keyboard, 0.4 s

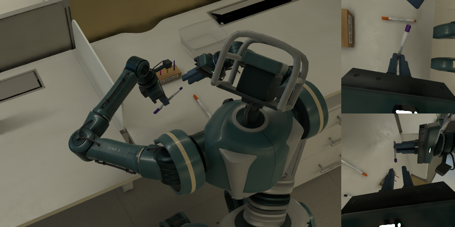R 66 1279 1268, -74 67 9, -67 -71 -22, 22. L -15 1354 1235, 42 90 12, 30 -1 -95, 8. Base. Camera 1466, 0 76 66, 100 0 0

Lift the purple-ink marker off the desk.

R> a1 f2 s1 L> x7
